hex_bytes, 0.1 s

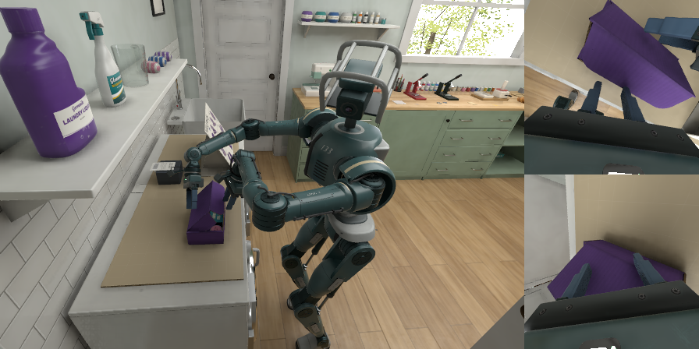R -258 714 830, 4 76 -65, -44 60 67, 75. L -108 670 804, -31 95 -1, -39 -11 91, 36. Base. Camera 1671, 2 55 83, 100 -4 0

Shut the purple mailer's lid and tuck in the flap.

7F08128077F98077AE5147F780084E800800800ABF800800800
